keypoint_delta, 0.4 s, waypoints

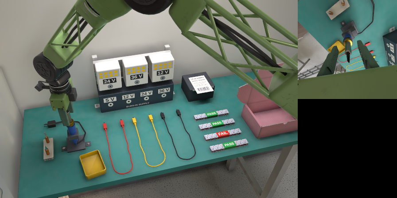R -289 765 742, 0 100 0, 2 0 100, 55. Base. Camera 931, 0 67 74, 100 0 0

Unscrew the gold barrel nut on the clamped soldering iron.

R501504500499500500500500500 B500500500
